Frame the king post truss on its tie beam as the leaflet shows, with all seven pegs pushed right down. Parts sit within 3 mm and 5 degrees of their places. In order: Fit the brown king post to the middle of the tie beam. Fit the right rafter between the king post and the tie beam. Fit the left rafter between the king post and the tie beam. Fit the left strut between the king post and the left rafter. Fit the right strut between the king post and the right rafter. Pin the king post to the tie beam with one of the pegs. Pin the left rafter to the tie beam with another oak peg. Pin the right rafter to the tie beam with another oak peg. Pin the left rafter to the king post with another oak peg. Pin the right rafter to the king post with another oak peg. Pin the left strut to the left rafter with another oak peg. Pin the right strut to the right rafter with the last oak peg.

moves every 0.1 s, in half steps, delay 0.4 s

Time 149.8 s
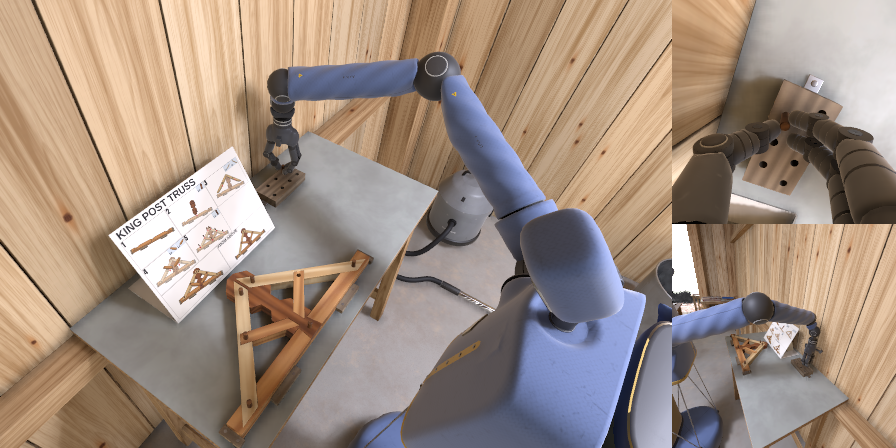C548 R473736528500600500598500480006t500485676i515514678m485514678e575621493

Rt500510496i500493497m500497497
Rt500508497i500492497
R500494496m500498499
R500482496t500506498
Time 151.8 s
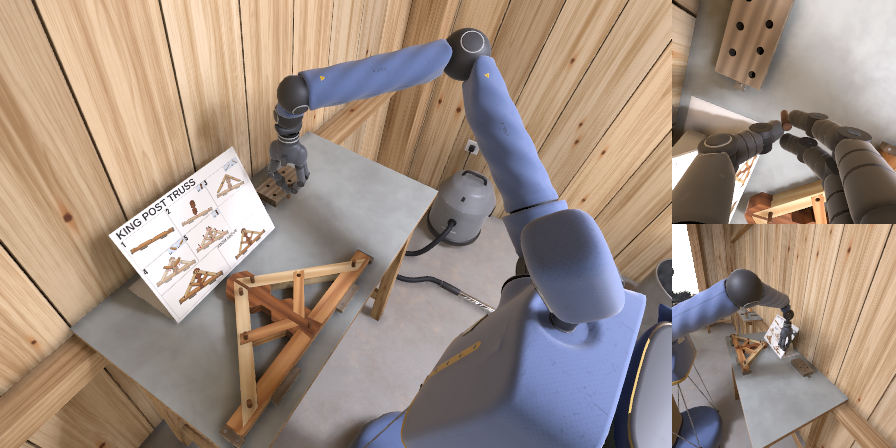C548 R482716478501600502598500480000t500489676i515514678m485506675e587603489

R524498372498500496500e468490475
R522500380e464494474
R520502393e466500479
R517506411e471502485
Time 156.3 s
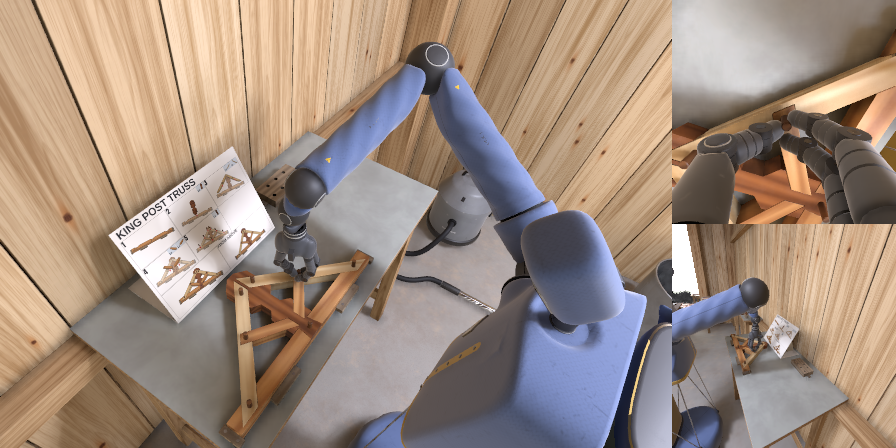C548 R494738416506600502598495481000t500488676i515514678m485506675e565610480

Rt500494500i500505500m500508501
Ri500502500m500508502
Rm500507502
Ri500499500
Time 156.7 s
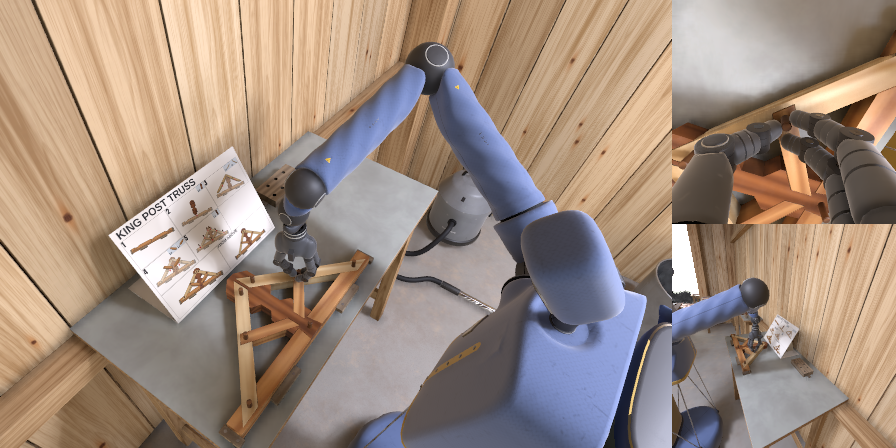C548 R494738416506600502598495481004t500486676i515516678m485508675e565610481

Rm500503501
hold
hold
R500486496
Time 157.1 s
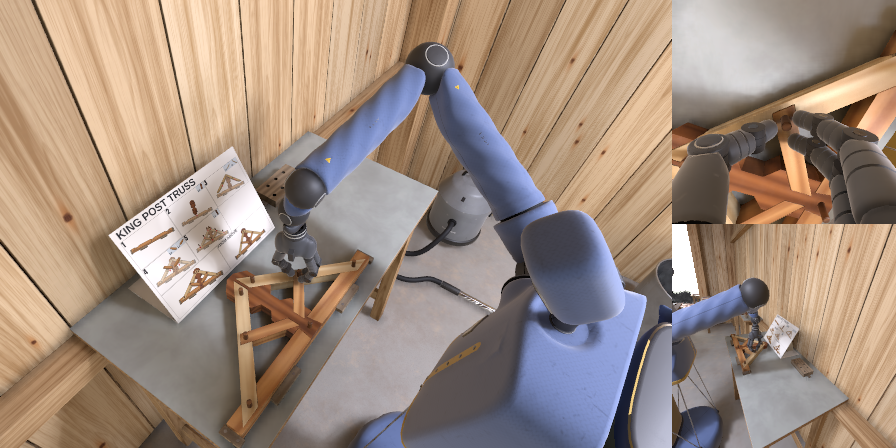C548 R494738416506600502598495481015t500481676i515519678m485516677e565610481

R500472496t500495501i500504500m500505501
R502448496t500490501i500509500m500510501
R505426494t500491500m500509500
R511412489e533450489
R516410483e534444481
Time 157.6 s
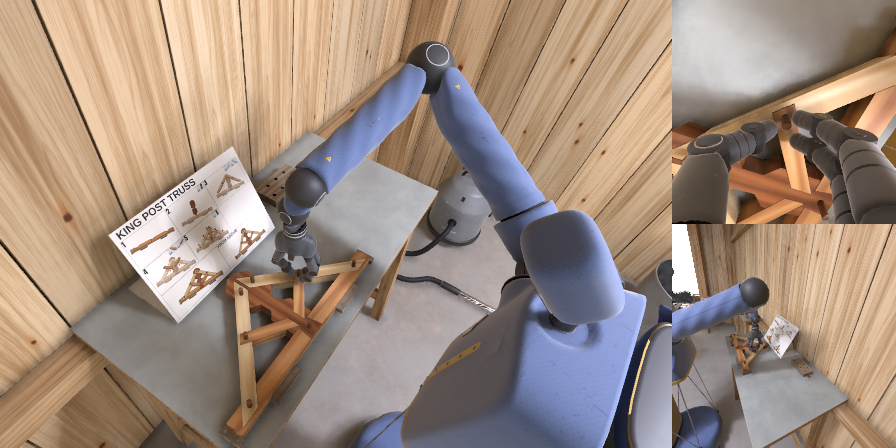C548 R494737416506600502598495481016t500480676i515519678m485518678e565610480

R520422480e535430469
R520440480e533436469
R518458484e522462482
R511474487e513486495
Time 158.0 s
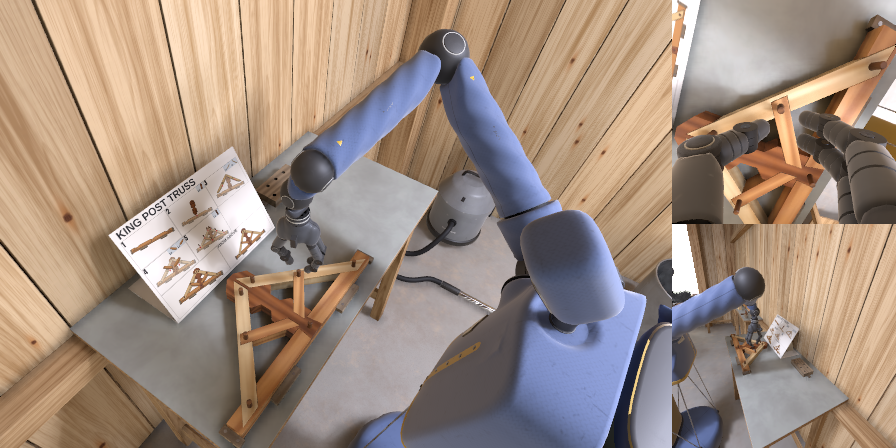C548 R495723416505600502598495480033t500471677i515527678m485527678e571602479

R505488494
hold
R500498496
hold
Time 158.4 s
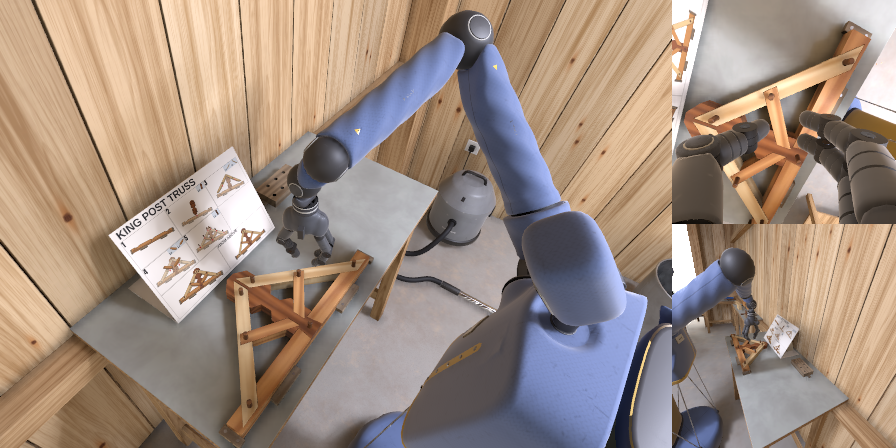C548 R500709412505600502598495481034t500471676i515528678m485528678e578589473

hold
hold
hold
hold
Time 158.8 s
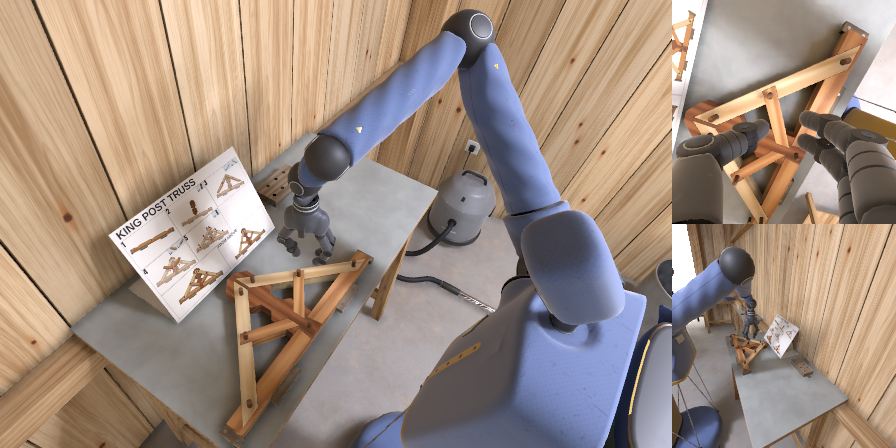C548 R500709412506600502598495480034t500471676i515528678m485528678e579588473

hold
hold
hold
hold
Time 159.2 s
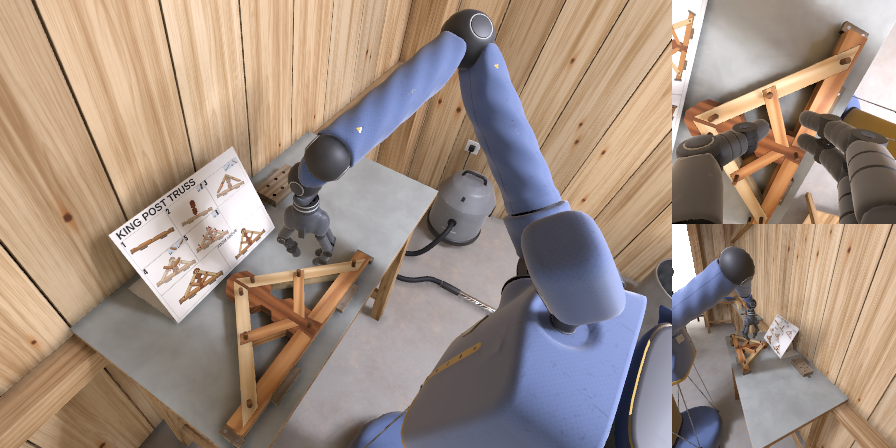C548 R500709412506600502598495480034t500471676i515528678m485528678e579588473

hold
hold
hold
hold
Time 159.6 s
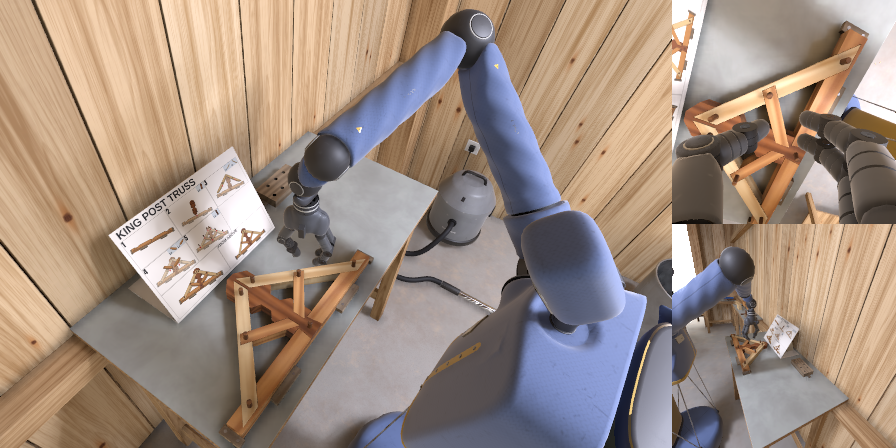C548 R500709412506600502598495480034t500471676i515528678m485528678e579588473

done
